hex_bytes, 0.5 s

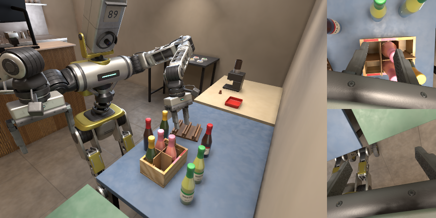R -304 322 390, 0 100 0, -68 0 -73, 110. L 91 410 608, 20 94 -26, -79 0 -62, 45. Base. Camera 663, 2 49 87, 100 -4 0

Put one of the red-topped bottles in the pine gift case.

80080080080080080000085C23B8D47FE4A87F8742800800800
